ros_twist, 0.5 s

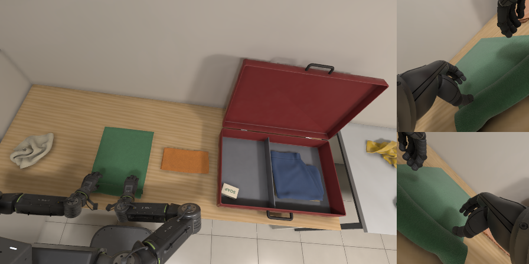R 404 -89 843, 30 3 -95, 95 9 30, 35, tips 13 16 104, 17 63 105, 3 63 105, -11 63 102, -23 65 92. L 404 70 842, 30 -3 -95, -95 10 -30, 35, tips 13 -15 104, 17 -63 105, 3 -63 106, -11 -63 102, -23 -65 92. Base. Camera 181 -328 1965, 45 -7 -89, 7 -99 12

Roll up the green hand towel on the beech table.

right_twist: {linear: {x: -0.075, y: 0.000, z: -0.035}, angular: {x: -0.01, y: 0.08, z: 0.00}}
right_gripper: {position: 0.033}
right_thumb: {thumb_x: 0.000, thumb_y: -0.005, thumb_z: 0.000}
right_index: {index_x: 0.000, index_y: 0.000, index_z: 0.000}
right_middle: {middle_x: 0.000, middle_y: 0.000, middle_z: 0.000}
right_ring: {ring_x: 0.000, ring_y: 0.000, ring_z: 0.000}
right_little: {little_x: 0.000, little_y: 0.000, little_z: 0.000}
left_twist: {linear: {x: -0.069, y: -0.001, z: -0.034}, angular: {x: 0.00, y: 0.08, z: 0.00}}
left_gripper: {position: 0.034}
left_thumb: {thumb_x: 0.000, thumb_y: 0.005, thumb_z: 0.000}
left_index: {index_x: 0.001, index_y: -0.001, index_z: 0.000}
left_middle: {middle_x: 0.000, middle_y: -0.002, middle_z: 0.000}
left_ring: {ring_x: 0.000, ring_y: 0.000, ring_z: 0.000}
left_little: {little_x: 0.000, little_y: 0.000, little_z: 0.000}
cmd_vel: {linear: {x: 0.000, y: 0.000}, angular: {z: 0.000}}
